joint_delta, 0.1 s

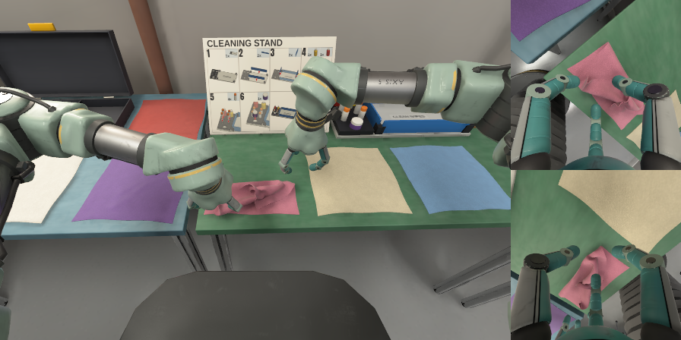R joints 97 29 -99 104 -126 98 38, 523 -114 97, 18 -2 -98, -98 -13 -17, 55, tips 0 -36 147, 30 18 147, -31 18 147. L joints 91 28 -100 133 -153 108 68, 435 88 67, 40 -1 -92, 91 -7 40, 55, tips 0 36 146, 31 -18 146, -31 -18 146. Torso joints 351. Base. Head 0 48. Camera 105 0 534, 67 0 -75, 0 -100 0

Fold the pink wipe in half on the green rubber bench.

R504483485473533505418500t500500500i500500500m500500500 L513511517432615461372499t500500500i500500500m500500500 B500500500 E500500
